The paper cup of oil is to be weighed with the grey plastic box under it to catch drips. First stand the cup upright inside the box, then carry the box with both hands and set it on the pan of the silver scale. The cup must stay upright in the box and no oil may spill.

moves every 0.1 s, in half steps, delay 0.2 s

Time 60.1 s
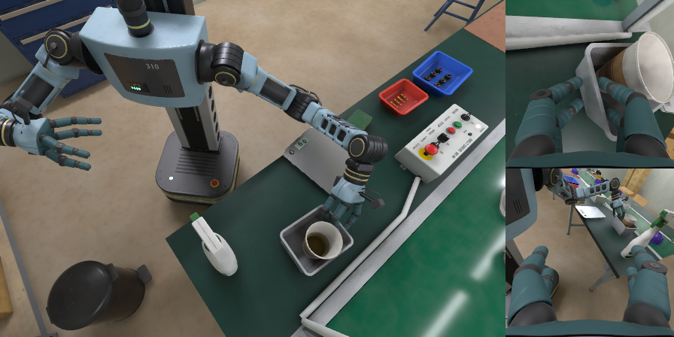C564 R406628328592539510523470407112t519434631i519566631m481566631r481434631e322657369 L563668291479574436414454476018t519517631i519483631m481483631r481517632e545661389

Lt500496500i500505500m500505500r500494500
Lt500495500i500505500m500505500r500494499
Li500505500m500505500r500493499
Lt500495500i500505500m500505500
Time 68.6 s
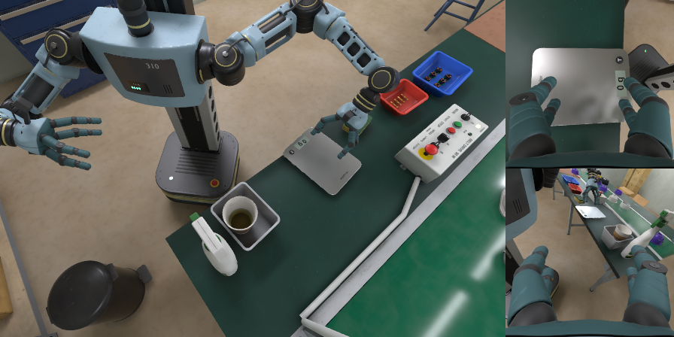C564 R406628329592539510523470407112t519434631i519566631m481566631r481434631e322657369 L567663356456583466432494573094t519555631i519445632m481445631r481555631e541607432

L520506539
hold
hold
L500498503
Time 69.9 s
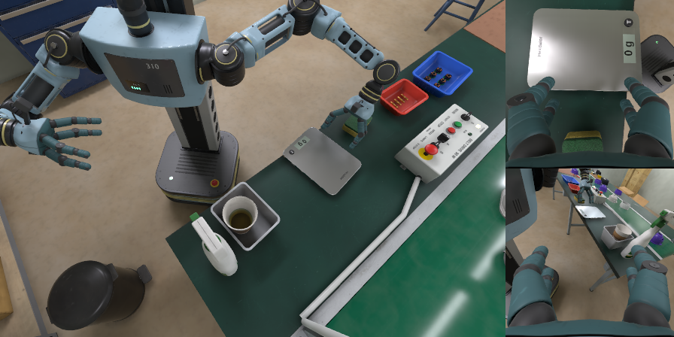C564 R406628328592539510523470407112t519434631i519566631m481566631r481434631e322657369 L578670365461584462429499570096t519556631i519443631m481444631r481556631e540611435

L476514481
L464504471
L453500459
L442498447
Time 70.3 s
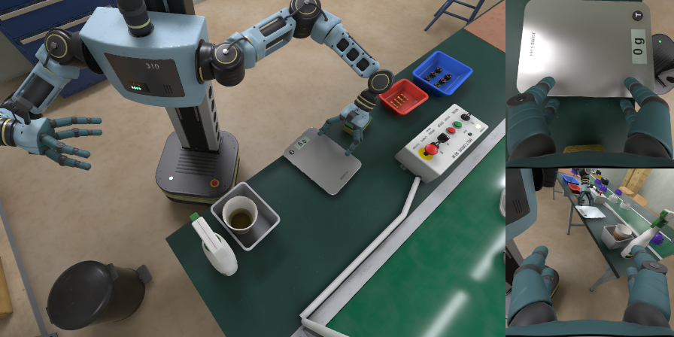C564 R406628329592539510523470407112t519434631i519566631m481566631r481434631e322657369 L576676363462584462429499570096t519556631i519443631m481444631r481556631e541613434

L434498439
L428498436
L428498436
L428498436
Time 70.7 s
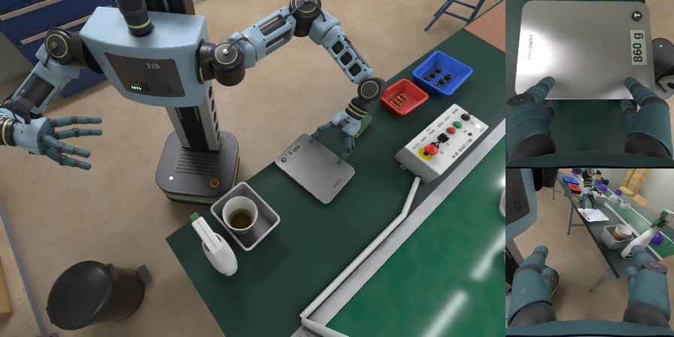C564 R406628329592539510523470407112t519434631i519566631m481566631r481434631e322657369 L567676354462584462429499570096t519556631i519443631m481443631r481557631e541612434

L430498437
L430498437
L432498440m500500501
L442498447
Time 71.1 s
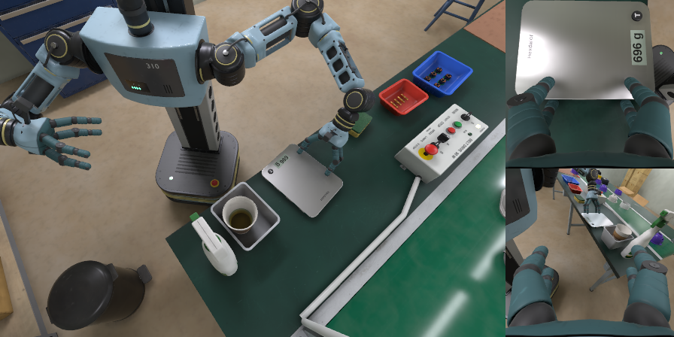C564 R406628329592539510523470407112t519434631i519566631m481566631r481434631e322657369 L555676344462584462429499570096t519556631i519443631m481443631r481557631e542610431

L454498461
L471498475
Lm500502500
hold
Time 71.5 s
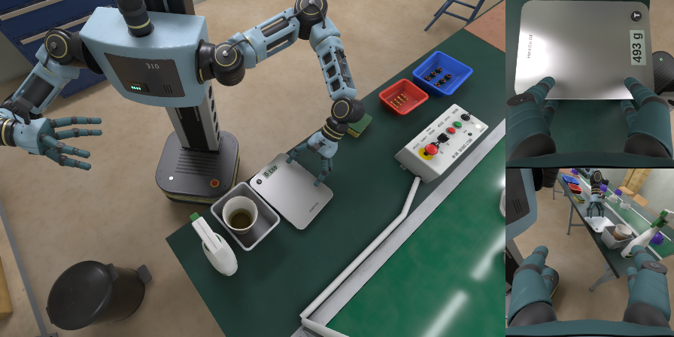C564 R406628328592539510523470407112t519434631i519566631m481566631r481434631e322657369 L547676336462584462429499570096t519556631i519443631m481442631r481557631e545609427

hold
hold
hold
hold
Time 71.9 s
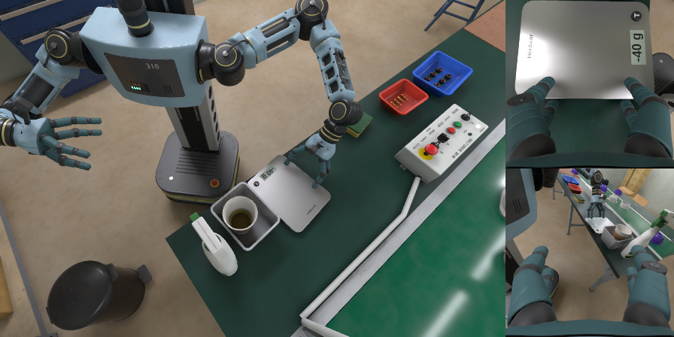C564 R406628328592539510523470407112t519434631i519566631m481566631r481434631e322657369 L545676334462584462429499570096t519556631i519443631m481443631r481557631e545609426

hold
R511504500496502501500t500512500i500488500m500488500r500512500 L507490510
R526510495490502504500 L512478516m500499500
R551520490483504508500t500511499i500489499m500489499r500511499 L514458517
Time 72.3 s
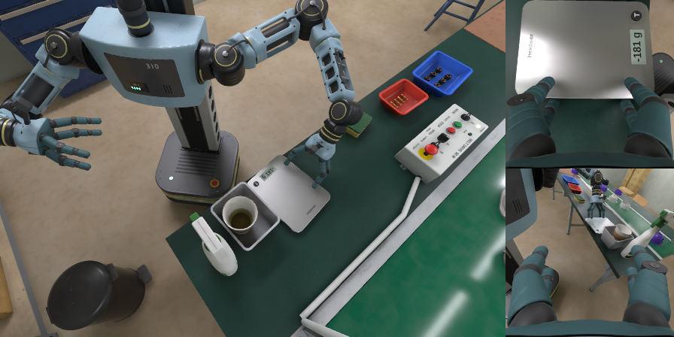C564 R406628328592539510523470407112t519435631i519565631m481565631r481435631e322657369 L545676334462584462429499570096t519556631i519443631m481444631r481557631e545609426

R570528484477508511500t500510499i500490499m500490499r500510499 L510442513t500495500i500506500m500506500r500494500
R588536480473510512500t500512500i500489500m500489500r500511500 L504440504t500489500i500512500m500512500r500488500
R597540477469510513500t500513500i500488500m500488500r500512500 L497444494501502501500t500489500i500512500r500488500
R602542477467512515500t500513500i500488500m500488500r500512500 L483456464507506507500t500489500i500512500m500511500r500488500
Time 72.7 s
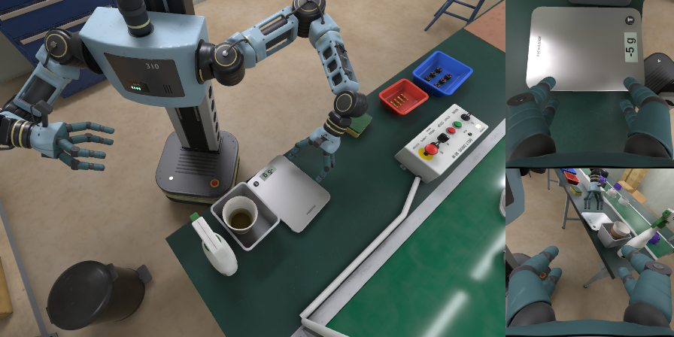C564 R415632326590544504522463410083t519451631i519550631m481550631r481450631e324658367 L548669337462584462429500570091t519553631i519446631m481446631r481554631e544608428

R605542477466512516500t500512500i500488500m500488500r500512500 L468464434512512510500t500489500i500512500m500511500r500488500
R605542477464512515500t500512500i500488500m500488500r500512500 L453474407517514515500t500489500i500512500m500511500r500488500
R607542476464512515500t500505500i500488500m500488500r500511500 L445480392518516516500t500489500i500512500m500511500r500488500
R604544476464512515500t500504500i500495500m500495500r500505500 L439482387518516516500t500488500i500512500m500512500r500488500
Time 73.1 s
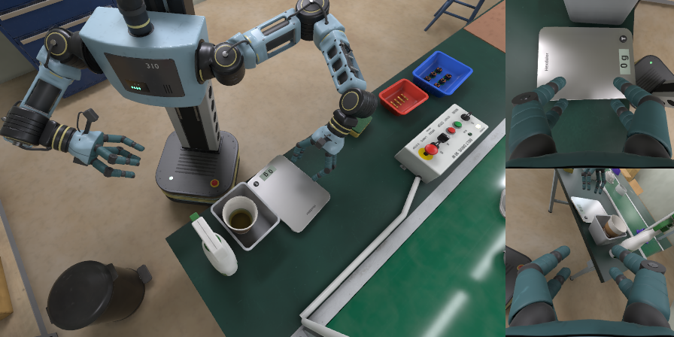C564 R432640322585551490521449417053t519467631i519536631m481536631r481464631e331658360 L545662330457584467432494573061t519538631i519461631m481460631r481539631e546608424

R605542477464512515500t500501500 L438484385518516516500t500488500i500512500m500512500r500488500
R605542477464512515500t500506499i500493498m500493498r500508498 L438484385519516518500t500487500i500512500m500513500r500488500
R605542477466512516500t500501500i500499500m500499500r500501500 L438484385519516518500t500494500i500505500m500511500r500495500
R605544477466512516500t500505499i500491498m500491498r500509498 L438484385519516518500t500495500i500505500m500506500r500495500
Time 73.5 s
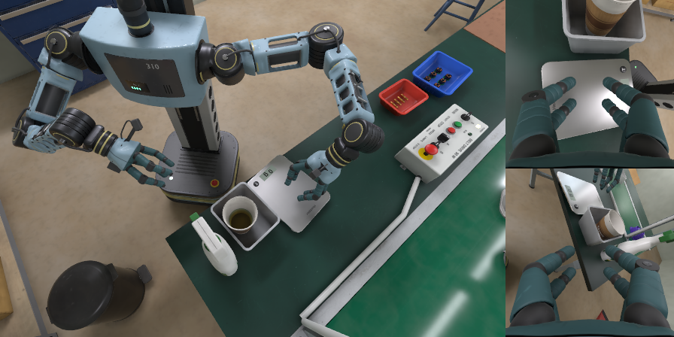C564 R449647317580555474521435427041t519472631i519529631m481529631r481471631e342657353 L535659311447583482440479577033t519524632i519475631m481473632r481525631e553613401

R605544477466510516500t500499501i500501501m500501501r500499501 L438484385518516516500t500497499i500503499m500503499r500497499
R600542480467510515500 L441486391518514516500t500494498i500507498m500505498r500493498
R588536483470510512500i500503501m500503501r500497501 L443486399517514515500t500499500i500503500m500502500r500497500
R570528486476508509500t500499500 L453488421512512510500t500501501
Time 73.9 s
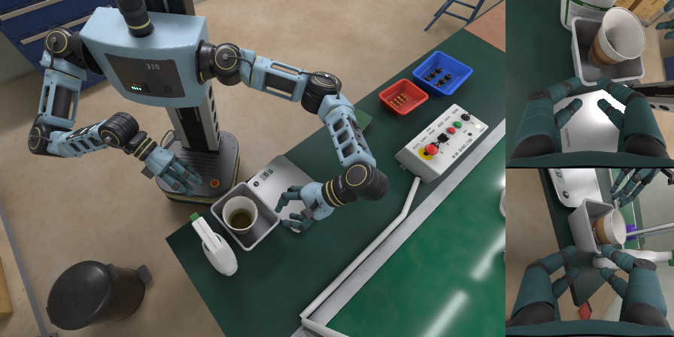C564 R467655312572556459524424439033t519475631i519524631m481524631r481476631e357656348 L526657292438578497451464579020t519517631i519481631m481481631r481519631e551628372

R548518493481506507500 L463488444508508506500i500499501
R528510498 L478492471504504502500t500501500
hold
hold
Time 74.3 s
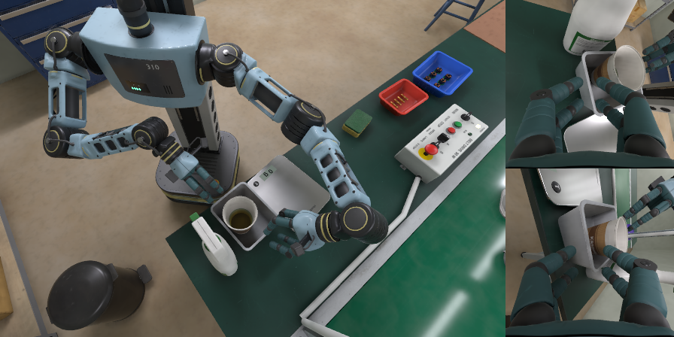C564 R478660309567554449526418448037t519474631i519526631m481526631r481474631e369656346 L518655279432573507459454579017t519517631i519483631m481483631r481517631e537632349

L499498501
hold
hold
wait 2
R497498503 L498496504
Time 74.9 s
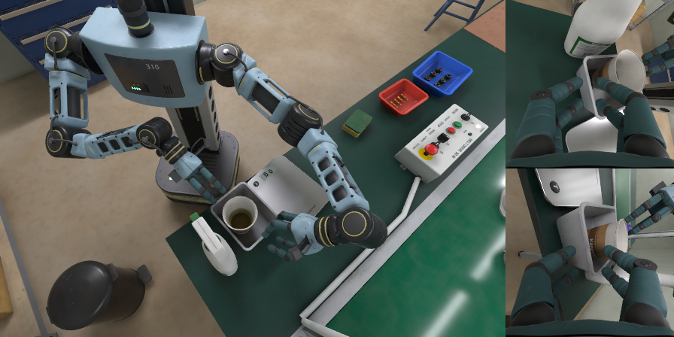C564 R479660309567553448526418449037t519474631i519526631m481526631r481474631e371656346 L518655278433574508459454579018t519517631i519483631m481483631r481517631e535631347

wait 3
R503504497 L490508510
R509510492 L483518516
R513516488 L481528518
R515520486 L484532518
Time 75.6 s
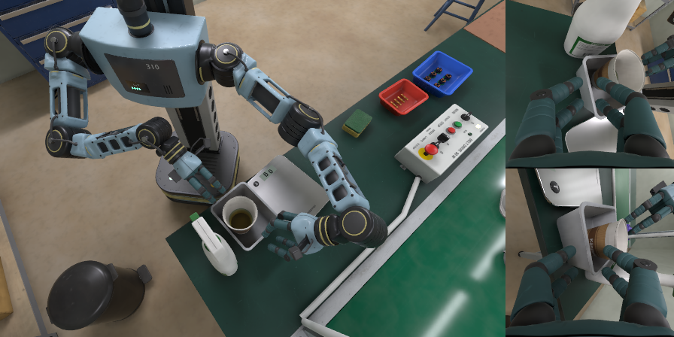C564 R479660309567553448526418449037t519474631i519526631m481526631r481474631e371656346 L517655279433574508459454579018t519517631i519483631m481483631r481517631e535631347

R512524489 L488534514
R506526492 L490534510
R503526497 L493534507
R501526499 L496534507
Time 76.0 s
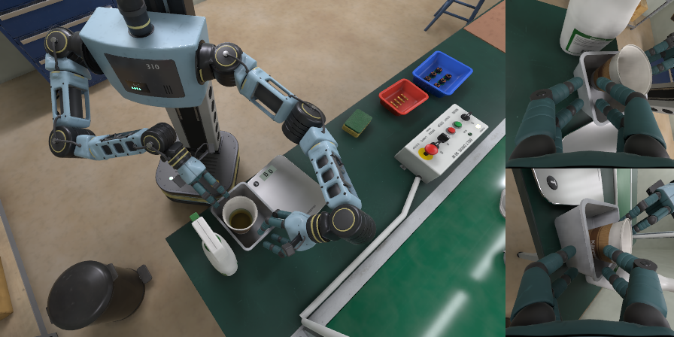C564 R482663307567553448526418449037t519474631i519526631m481526631r481474631e373657347 L515660281433574508459454579018t519517631i519483631m481483631r481517631e539635351

R500524500 L497532506
R500520500 L497530506
R500514500 L496520504e501502501
Le501496499
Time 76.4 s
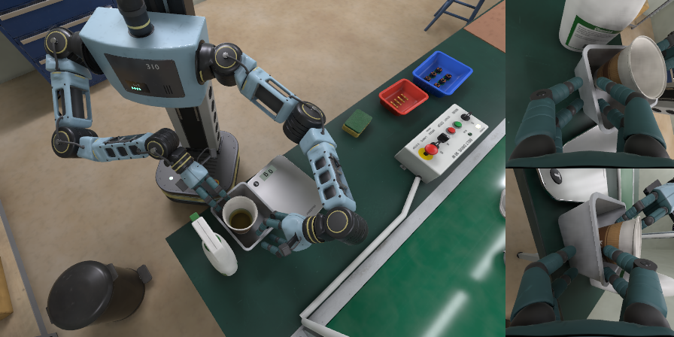C564 R483668306567553448526418449037t519474631i519526631m481526631r481474631e373658348 L514666282433574508459454579018t519517631i519483631m481483631r481517631e539637353

hold
Rt500506500i500495500m500499500r500505500 L500498503500500500500t500495500i500505500m500505500r500495500
hold
Rt500506500i500495500r500505500 Lt500495500i500505500m500506500r500495500
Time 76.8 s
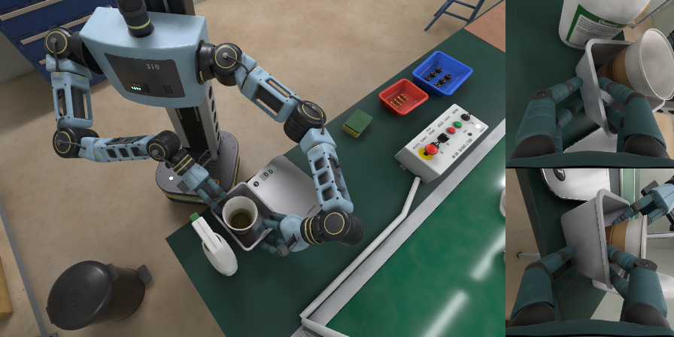C564 R483670306567553448526418449037t519474631i519526631m481529631r481474631e373659348 L514669282433574508459454579018t519517631i519483631m481483631r481517631e540637354

Rt500506500i500500499m500499500r500505500 Lt500495500i500505500m500506500r500495500
Rt500506500r500505500 Lt500500499i500505500m500506500r500499500
Rt500506500r500505500 Lt500501500i500505500m500506500
Rt500506500r500505500 Li500505500m500505500r500501500
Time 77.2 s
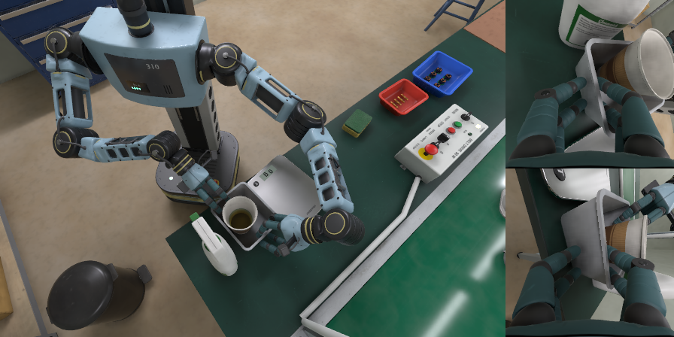C564 R483670306567553448526418449027t519481631i519524631m481529632r481479631e373659348 L514669282433573508459454579007t519512631i519488631m481489631r481512631e540637354

R497498503t500506500i500500501r500505500 Lt500499499i500501499m500502499r500497499
Rt500506500r500505500 L497498503t500495498i500504497m500505497r500492497
Rt500501500r500505500
Rr500505500
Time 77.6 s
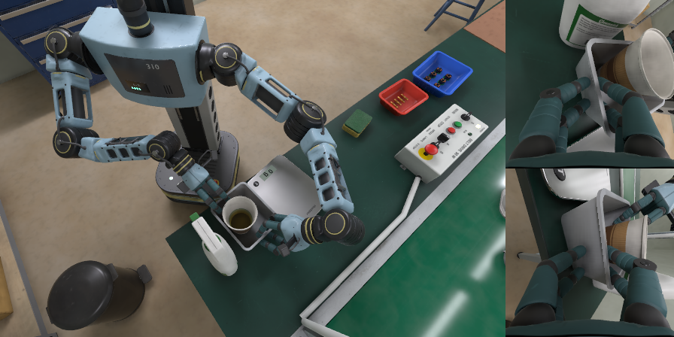C564 R483670306567553448526418449021t519488631i519525631m481529632r481485631e373659348 L514669282433573508459454579004t519513631i519493631m481494632r481513632e540637353

Ri500500499r500505500 Li500503499
Rt500503499i500497499m500497499r500502499
Rt500506498i500492498m500492498r500506497
hold
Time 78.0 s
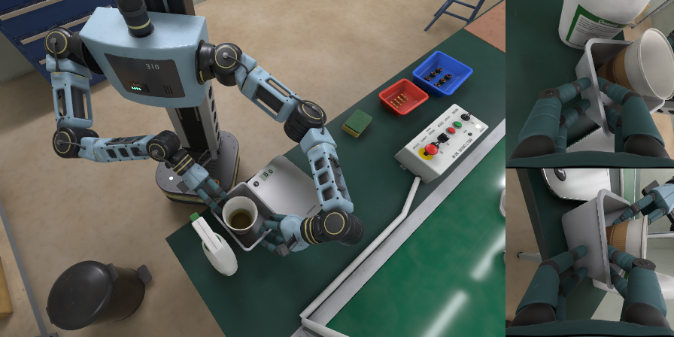C564 R483670306567553448526418449020t519489632i519526632m481530632r481489632e373659348 L514669282433573508459454579001t519511631i519494630m481494631r481511631e540637354

hold
R499484501 L499484501
R499470501r500504499 L499468501
R499450501e505474487 L499450501
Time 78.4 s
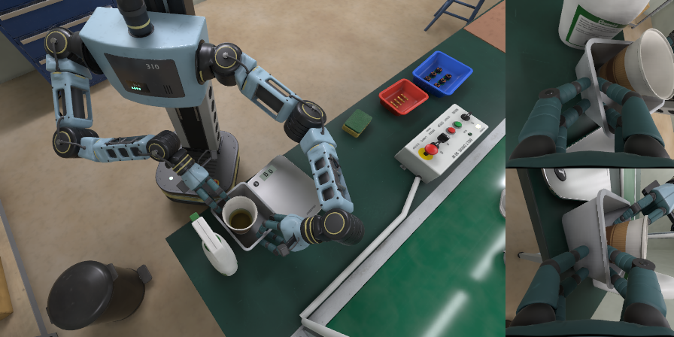C564 R483670306567554449526418449016t519492631i519524631m481529631r481491630e373659348 L514669282433573508459454579001t519511631i519494630m481494631r481511631e540637354

R498438504m500498500 L498440504
R498440504 L498440504
R498452504 L498452504
R499468501 L497470503
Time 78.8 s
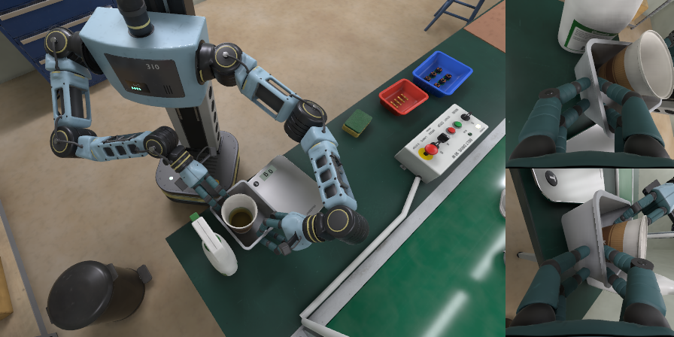C564 R483664305567554448526418449013t519493631i519521631m481525631r481493630e373656346 L514662282433574508459454579001t519511631i519494630m481493631r481511631e540635353

L497484503
hold
hold
hold
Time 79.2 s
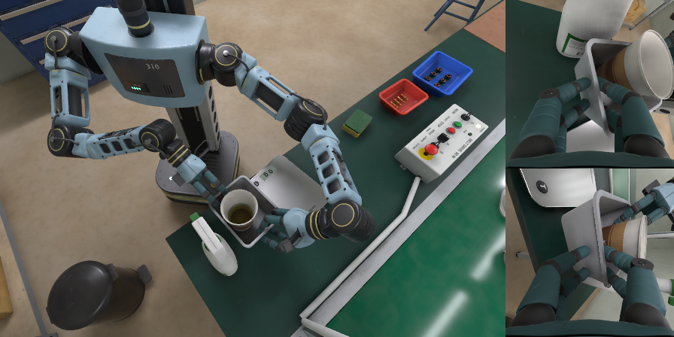C564 R483658306567554448526418449013t519493630i519521631m481525631r481493630e374653345 L514656282433574508459454579001t519511631i519494630m481493631r481511631e539633352

hold
Re493484493
Re489468486
R500498503e486458483 L501498504
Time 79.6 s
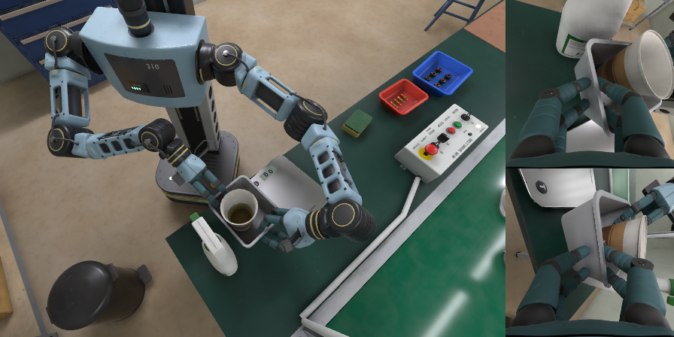C564 R483657306567554448526418449013t519493630i519521631m481525631r481493630e374653345 L514656282433574508459454579001t519511631i519494630m481493631r481511631e539633352

R507498507499496499500e496468487 L511498512500498500500
R521498513499492499500 L526498522500494500500
R538498522499488499500 L547498538500488500500
R551496531500484497500r500501499e533478497 L565498551501482501500
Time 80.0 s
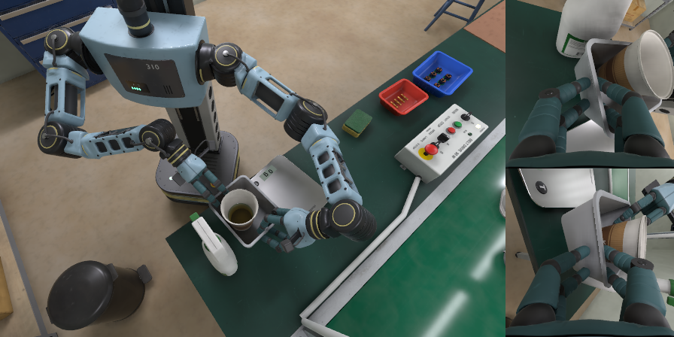C564 R483657306567553449526418449013t519493630i519522631m481525631r481493630e373647343 L514656282433574508459454579001t519511631i519494630m481493631r481511631e540633352

R563496537499480499500e542478498 L579498563501480501500
R568496540499478499500 L584498569501478501500
R571498540499476499500 L587498572500478500500
R572498539499476499500 L589498570500478500500
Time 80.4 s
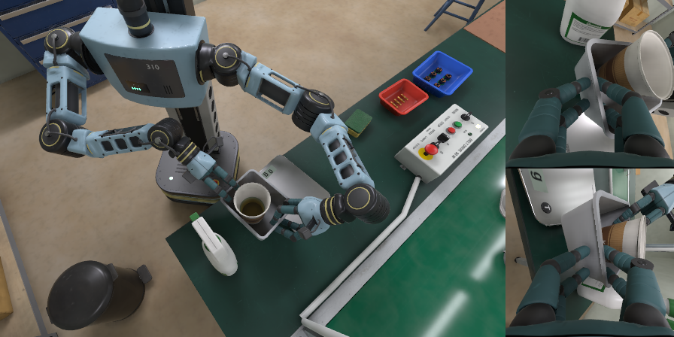C564 R491657310571553454530418451013t519493630i519522631m481525631r481492630e377644342 L524656289432573502452454575001t519511631i519494630m481493631r481511631e546632362

R574498540499476499500 L590496572500478500500
R572498539499478499500 L586498570500478500500
R567504536500480500500 L577504564501480499500
R554512531500482500500e546478511 L564512556501482499500
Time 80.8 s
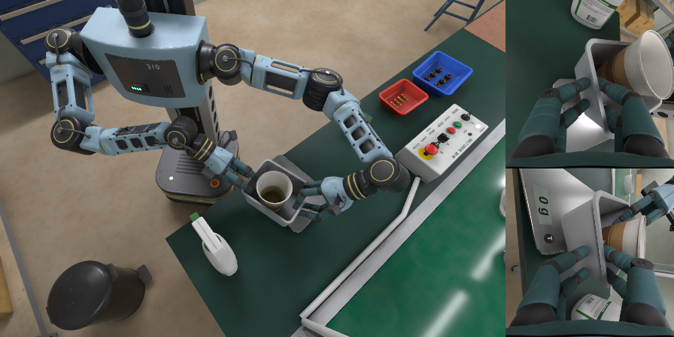C564 R504657316577553464537418456013t519493631i519521631m481525631r481492630e386643344 L539656300432573493443454568001t519511631i519494630m481493631r481511631e552627377

R535526519e528482506 L541526538
R518534510500494497500e514492503 L521536522
R505534506 L507534510
R500528503t500502499i500497499r500501500 L501528504t500498499i500502499m500504498r500497499
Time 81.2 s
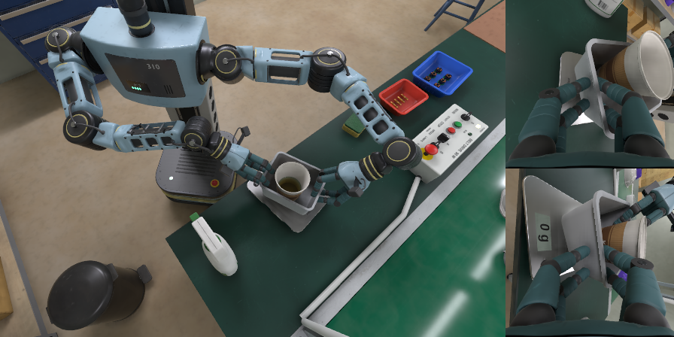C564 R514659322580554472541418460013t519493630i519521631m481525631r481492630e394640346 L551658309434573486436454562001t519511631i519494630m481493631r481511631e554620386

R499516501500500500500t500501500i500499500m500499500 Lt500499500i500501500m500501500r500499500
Rt500499500i500501500m500501500r500499500 L497504503t500501500i500499500m500499500r500501500
R497500503t500496500i500503500m500503500r500496500 Lt500504500i500496500m500496500r500503500
R499498501t500492501i500505500m500505500r500492501 L496496501t500506500i500493500m500493500r500505500
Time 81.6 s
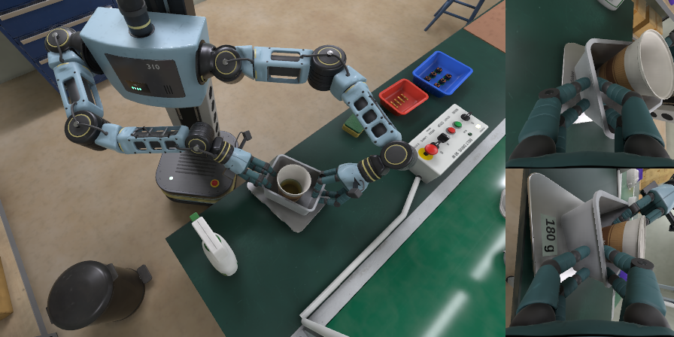C564 R515664322581553474541418460013t519493630i519522631m481526631r481493630e394641346 L552664310434573486436454561002t519511631i519493630m481493631r481511631e554620387

R499496501t500480501i500512500m500512500r500481501 Li500491500m500490500r500505500
Rt500484501i500510500r500484501 Lt500502500i500493501m500493500
R497496503t500490500i500503500m500504500
Ri500496500m500496500 Lm500499500
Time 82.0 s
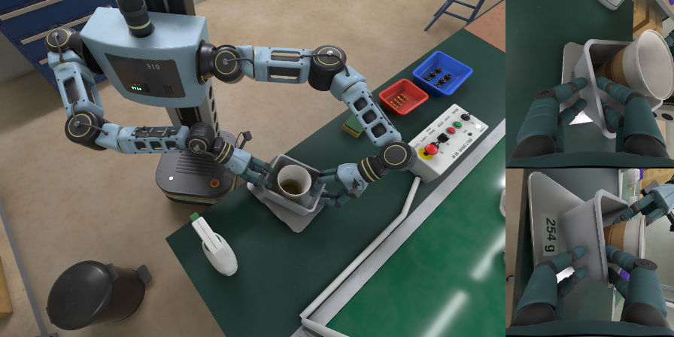C564 R515664322580553473541418460029t519484631i519528631m481532631r481485630e395641346 L552664310434573486436454561013t519517631i519487630m481487631r481515631e554620387

Ri500493500m500492500
Rm500490500 L499496501
R497490503m500493500 L500486503
R496476504 L501468501
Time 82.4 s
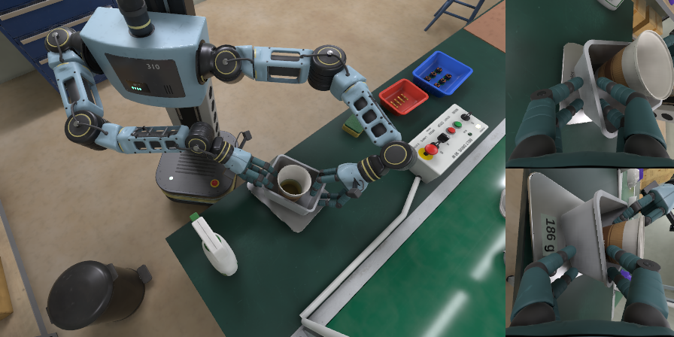C564 R515664322580553473541418460040t519474631i519530631m481534631r481474631e394641346 L552663310434573486436454561017t519517631i519483631m481483631r481517631e554620387

R486458508 L510444496
R473444515t500499500i500501500m500500499r500499500 L521426491
R464442517t500495500i500505500m500504500r500495500 L526422487
R461448517t500498500i500501500m500501500r500499500 L526434484t500501500i500498500m500499500r500501500
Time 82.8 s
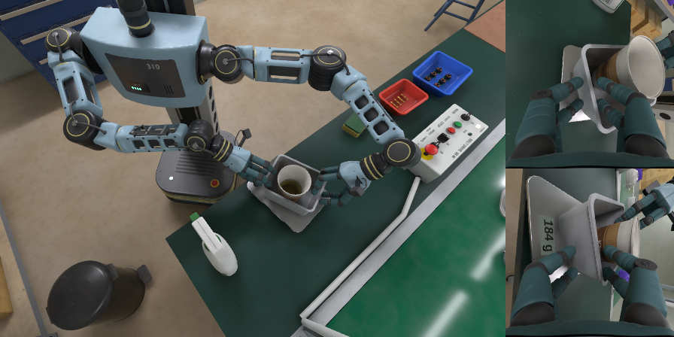C564 R514661322580553473541418460037t519474631i519527631m481527631r481474631e394639345 L553659310434574486436454561018t519517631i519483631m481483631r481517631e554620386

R446452518t500488500i500511500m500512500r500488500 L504446469502500493500t500503500i500497500m500497500r500503500
R422450516t500493500i500507500m500507500r500493500 L470452448505502482500t500501500i500498500m500499500r500501500
R401448514t500489500i500511500m500511500r500488500e411486479 L434458430507506469500t500512500i500488500m500488500r500512500e474506423
R388450512t500482500i500519500m500519500r500481500e404484483 L409466421507508461500t500509500i500492500m500492500r500508500
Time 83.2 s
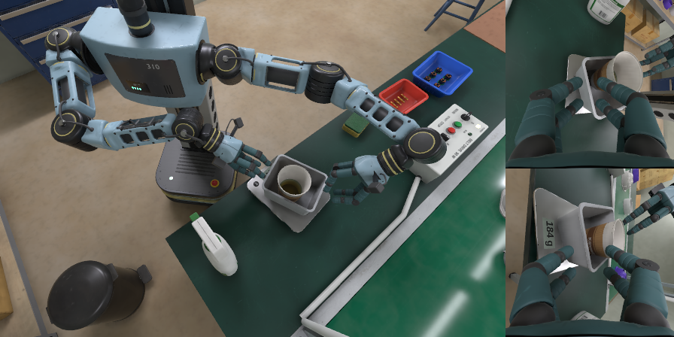C564 R508652325580553473541418460046t519468631i519531631m481531631r481470631e388637343 L557648307434574486435454561020t519518631i519482631m481482631r481518631e553625377

R399458513t500472500i500529500m500529500r500471500 L402482428508510456500t500511500i500489500m500489500r500512500
R422468511t500479500r500476500 L403502441508508454500t500508500i500492500m500492500r500508500
R452480507t500488499m500515499 L408522455508508454500t500510500i500489500m500488500r500511500
R474488505i500506499 L412540471507510455500t500510500i500490500m500489500r500510500
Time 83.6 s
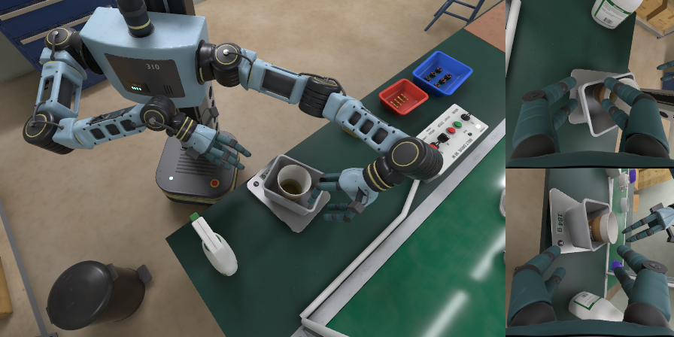C564 R491644327580553473541418460089t519446632i519551632m481551632r481449632e373635340 L545643294450586492430465562040t519529631i519473631m481473631r481527631e548626365

L415556486507510455500t500509500i500489500m500489500r500511500
L415568500508510456500t500513500i500487500m500488500r500513500
L419576513508510456500t500510500i500489500m500489500r500511500
L422580522508510459500t500518500i500481500m500481500r500519500
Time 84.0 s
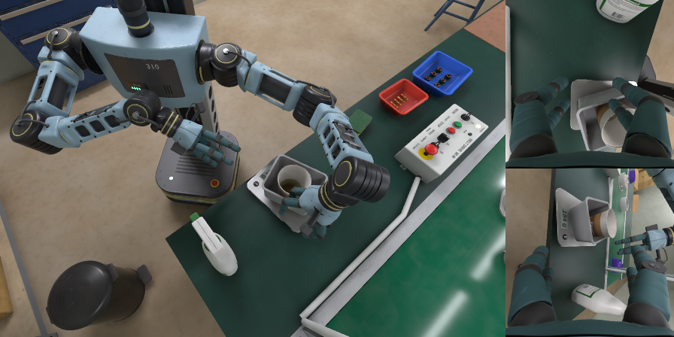C564 R485642328580553473541418460112t519434631i519566631m481566631r481434631e368634340 L531649288474597499426481565063t519541631i519461631m481460631r481539632e545628359

L433572525508508465500t500515500i500482499m500482499r500518499
L447558523506506475500t500512499i500486499m500487499
L467536515503504483500
L481518509t500502500m500497500
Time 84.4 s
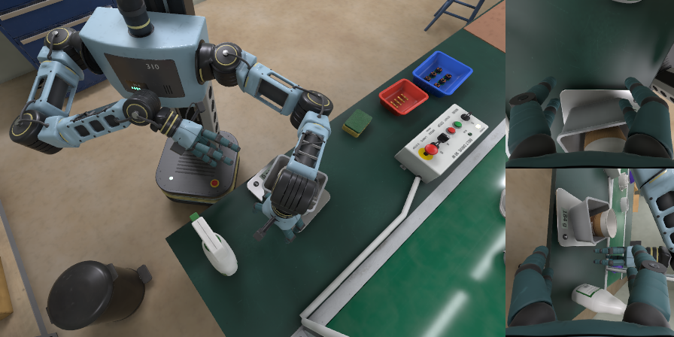C564 R485642328580553473541418460112t519434631i519566631m481566631r481434631e368634340 L519662291499600504427496568101t519560631i519442632m481442632r481558632e543632357

hold
hold
hold
L500500503
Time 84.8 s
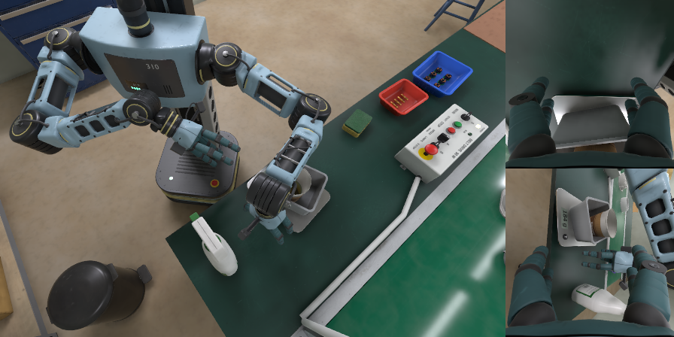C564 R485642328580553473541418460112t519434631i519566631m481566631r481434631e368634340 L515667293506600505428501569112t519565631i519435631m481436631r481564631e543633356

L498512504
L500528506
L498546507503500500500
L498556510
L502552514
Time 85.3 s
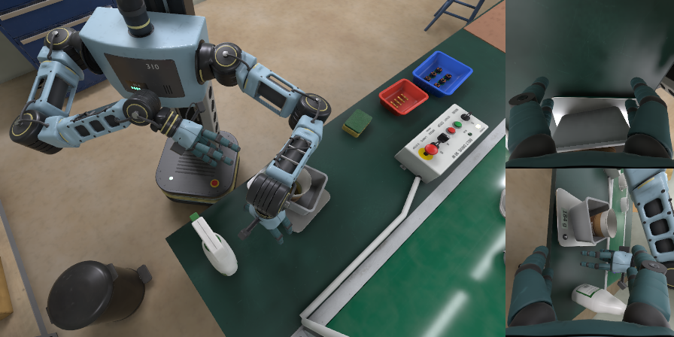C564 R485642328580553473541418460112t519434631i519566631m481566631r481434631e368634340 L515669293506600506428500569112t519565631i519435631m481435631r481564631e543634357

L508538517
L516520520
L523508525
L533500535
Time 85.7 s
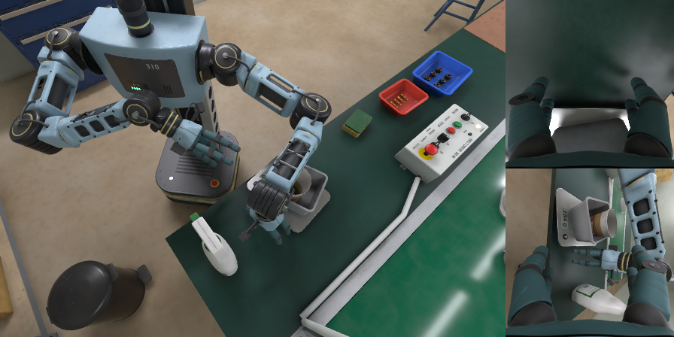C564 R485642328580553473541418460112t519434631i519566631m481566631r481434631e368634340 L515677294506600507428499569112t519565631i519435631m481435631r481564631e544635359

L544498544
L554498554
L561498558
L562498560
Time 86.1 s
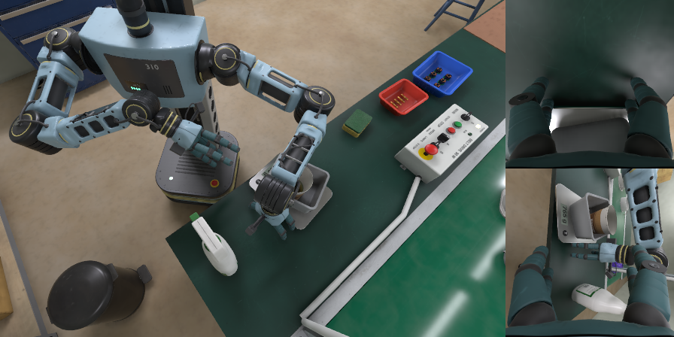C564 R485642327580553473541418460112t519434631i519566631m481566631r481434631e368634340 L520679299506600506428500569112t519565631i519435631m481435631r481564631e548633365

L559498560r500500501
L559498560
L561498558r500499501
L561498558
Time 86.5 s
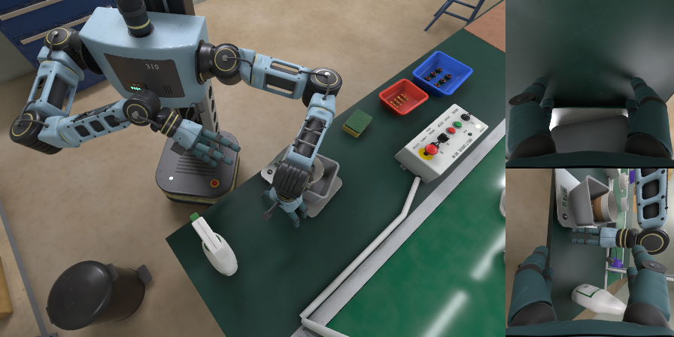C564 R485642328580553474541418460112t519434631i519566631m481566631r481434631e368634340 L529679308506600506428500569112t519565631i519435631m481435631r481565631e552627377

L559498557e507468562
L550498549e503474552
L537498539r500498500
L522498526
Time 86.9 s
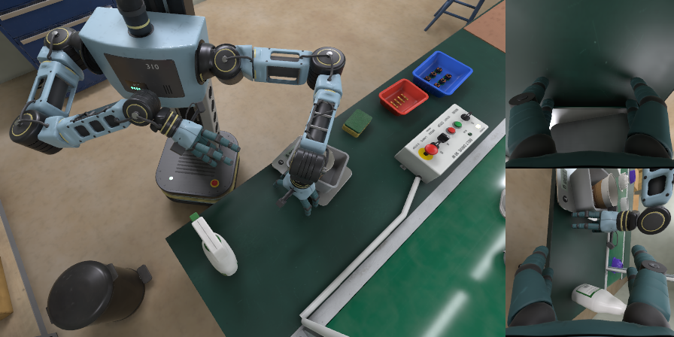C564 R485642328580553474541418460112t519434631i519566631m481566631r481434631e368634340 L539679317506600507428500569112t519565631i519435631m481435631r481566631e554620388

hold
Lm500501500
hold
Lr500499501
